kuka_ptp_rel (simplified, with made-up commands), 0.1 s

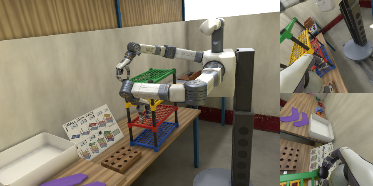R joints 105 -7 -84 48 91 -67 12, 642 172 511, 0 0 -100, 70 72 0, 30, tips 15 20 124, 24 66 126, 6 64 126, -10 40 66, -21 39 60. L joints 89 82 -87 87 127 -96 -95, 421 450 360, 0 0 -100, 22 97 0, 34, tips 15 -22 124, 24 -71 125, 6 -71 125, -10 -41 66, -21 -39 59. Torso joints 707. Base. Camera 50 1474 848, 33 -89 -30, -94 -32 -10

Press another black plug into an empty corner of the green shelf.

R: PTP_REL {A1 0.07, A2 -0.05, A3 0.05, A4 -0.03, A5 0.00, A6 -0.08, A7 0.03}
R: GRIP(11.9)
R: SET_thumb({thumb_x 0.5, thumb_y 3.0, thumb_z -0.5})
R: SET_index({index_x 0.0, index_y -1.5, index_z -0.6})
R: SET_middle({middle_x 0.0, middle_y -0.9, middle_z -0.9})
R: SET_ring({ring_x 0.0, ring_y 0.0, ring_z -2.4})
R: SET_little({little_x 0.1, little_y 0.1, little_z -1.8})
